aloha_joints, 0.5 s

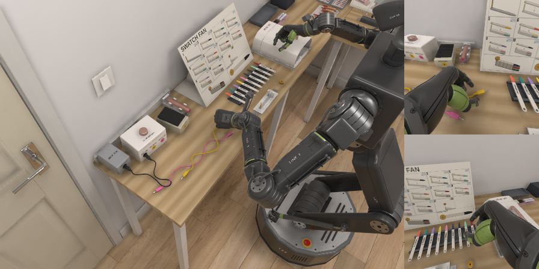R joints 15 54 -16 132 35 -72 85, 463 -227 181, 29 52 -80, 88 -48 0, 17, tips 15 25 125, 15 69 125, 7 43 75, -10 40 66, -22 39 60. L joints 28 54 -56 117 15 -49 104, 476 163 48, 22 -56 -80, -92 -38 1, 17, tips 15 -24 124, 15 -69 126, 7 -43 74, -10 -41 66, -21 -39 59. Torso joints 420. Base. Camera 32 957 1119, 35 -49 -80, -81 -59 1
[0.481, 0.943, -0.970, 2.036, 0.264, -0.860, 1.809, 0.17, 0.015, -0.024, 0.124, 0.015, -0.069, 0.126, 0.007, -0.043, 0.074, -0.010, -0.041, 0.066, -0.021, -0.039, 0.059, 0.256, 0.936, -0.271, 2.301, 0.615, -1.258, 1.489, 0.17, 0.015, 0.025, 0.125, 0.015, 0.069, 0.125, 0.007, 0.043, 0.075, -0.010, 0.040, 0.066, -0.022, 0.039, 0.060, 0.420, 0.000, 0.000, 0.000]

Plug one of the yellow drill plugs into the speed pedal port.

[0.464, 0.834, -0.985, 1.912, 0.195, -0.821, 1.797, 0.17, 0.016, -0.024, 0.124, 0.015, -0.069, 0.126, 0.006, -0.043, 0.074, -0.010, -0.040, 0.066, -0.022, -0.039, 0.059, 0.255, 0.936, -0.270, 2.302, 0.615, -1.258, 1.489, 0.18, 0.015, 0.025, 0.124, 0.015, 0.069, 0.125, 0.007, 0.043, 0.075, -0.010, 0.040, 0.066, -0.021, 0.039, 0.059, 0.420, 0.000, 0.000, 0.000]
